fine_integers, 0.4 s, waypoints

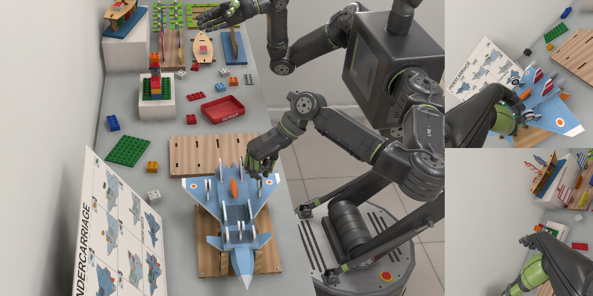R 507 -231 344, 73 68 2, 63 -66 -40, 96, tips 15 -12 123, 21 106 124, 4 106 125, -13 107 122, -28 104 102. L 467 290 171, 1 13 -99, -100 8 0, 8, tips 15 -35 124, 24 -59 125, 6 -57 126, -10 -40 66, -22 -39 60. Base. Camera 743 1230 1081, -14 -75 -65, -99 17 2
50686,-23102,34441,-17476,-2988,-15137,9600,1493,-1202,12307,2112,10565,12424,394,10633,12532,-1255,10668,12163,-2815,10436,10223,46678,29011,17059,-20655,22291,1382,772,1541,-3520,12448,2368,-5934,12524,626,-5650,12570,-968,-4027,6579,-2158,-3929,5983,0,0,0

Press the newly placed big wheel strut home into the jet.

50681,-23176,34428,-17463,-2987,-15146,9600,1492,-1200,12307,2112,10562,12425,393,10631,12533,-1256,10666,12164,-2815,10434,10224,46696,28928,16215,-20649,22287,1378,0,1548,-4276,12452,2373,-5184,12535,626,-5050,12570,-970,-4031,6497,-2143,-3929,5988,21,50,-4
